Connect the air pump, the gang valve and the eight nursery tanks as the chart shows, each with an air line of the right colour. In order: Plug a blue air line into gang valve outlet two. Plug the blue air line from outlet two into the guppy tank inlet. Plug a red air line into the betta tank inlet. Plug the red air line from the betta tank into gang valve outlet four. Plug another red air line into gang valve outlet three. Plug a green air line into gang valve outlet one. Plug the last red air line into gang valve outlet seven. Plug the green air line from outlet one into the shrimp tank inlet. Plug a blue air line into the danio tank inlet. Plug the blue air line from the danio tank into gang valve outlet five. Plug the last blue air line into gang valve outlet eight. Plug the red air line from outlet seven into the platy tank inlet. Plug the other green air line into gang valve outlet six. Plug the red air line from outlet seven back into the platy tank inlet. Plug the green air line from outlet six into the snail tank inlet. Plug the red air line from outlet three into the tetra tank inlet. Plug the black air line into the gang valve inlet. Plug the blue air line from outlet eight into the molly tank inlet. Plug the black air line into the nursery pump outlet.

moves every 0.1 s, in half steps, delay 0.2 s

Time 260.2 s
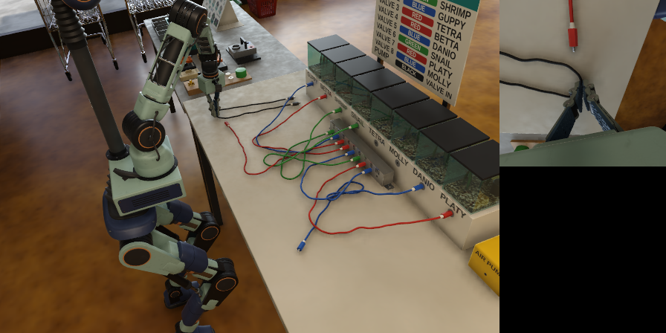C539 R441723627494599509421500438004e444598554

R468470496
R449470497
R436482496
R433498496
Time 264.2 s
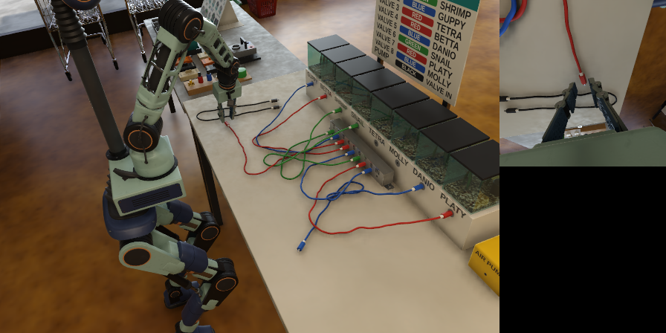C539 R455717606486594531409500459030e444590525

hold
R499508496501500502500
R498516494501498502500
R499520496
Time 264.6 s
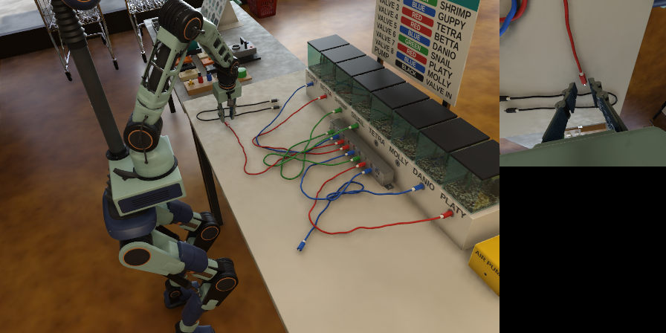C539 R455717606486594531409500459030e444590525

R499522498
R499520498
R500516500
R500510500
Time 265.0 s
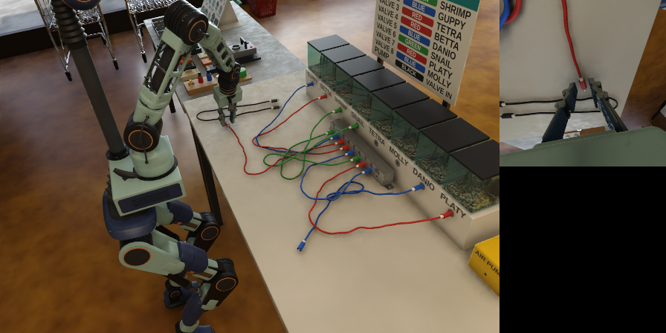C539 R455722605485594531409500458030e447592526

R500506500
hold
hold
R500502500500500500490
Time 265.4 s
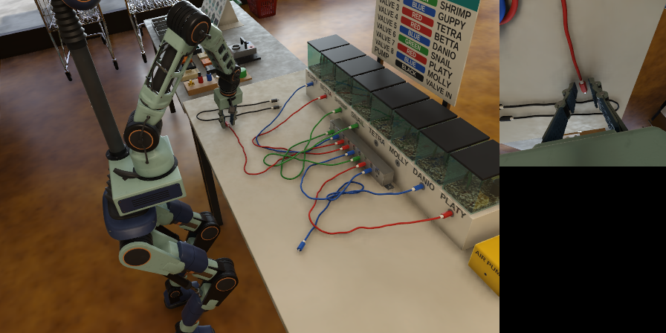C539 R455723605485594531409500458030e449593527

R500502500500500500490
R500502500500500500490
R499502498500500500478
hold
R500500500
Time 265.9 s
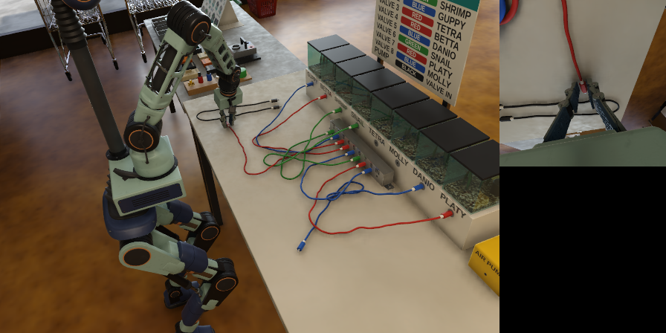C539 R455723605485594531409500458018e449593527

hold
hold
R500498500
R500490500
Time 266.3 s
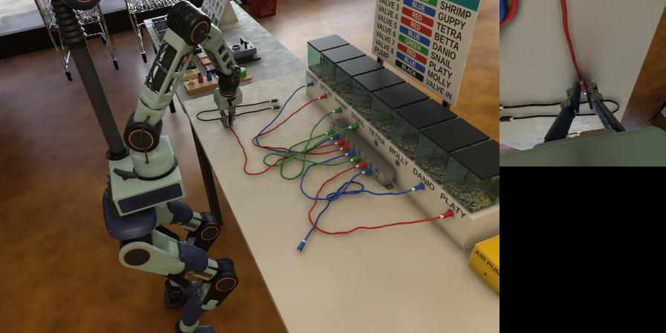C539 R455724605485594531409500458014e449593527

R500480500
R500466500
R500454500
R500448500
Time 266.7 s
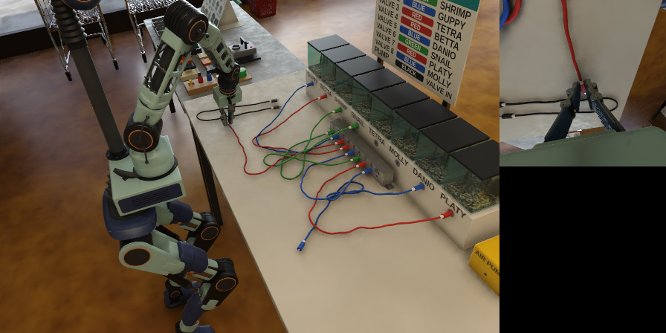C539 R455720605486594531409500458014e447592526

R501446502
R503446500
R500452500
R500470500
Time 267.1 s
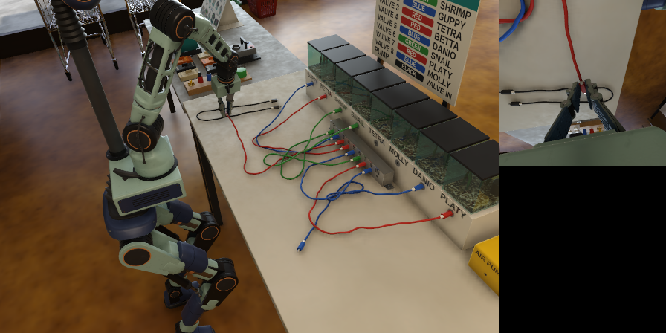C539 R455709605486594531409500458014e440587522

hold
hold
hold
R518496487500504500500
